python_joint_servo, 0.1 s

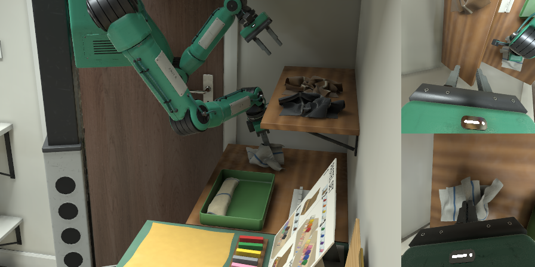R joints 30 -3 -53 67 10 -70 56, 603 84 878, 35 12 -93, -6 -99 -15, 3. L joints 31 9 -20 118 19 -100 -78, 626 121 1234, 63 -24 -74, -70 23 -68, 40. Torso joints 882. Base. Camera 113 -1744 1629, 12 93 -35, 99 -13 -1
right.servo_j([0.519, -0.049, -0.919, 1.176, 0.179, -1.223, 0.977])
right.gripper.move(0.003)
left.servo_j([0.533, 0.161, -0.342, 2.064, 0.323, -1.740, -1.370])
left.gripper.move(0.040)
torso.move(0.882)
base.move(0.000, 0.000, 0.000)

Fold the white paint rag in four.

right.servo_j([0.523, -0.077, -0.916, 1.140, 0.178, -1.195, 0.982])
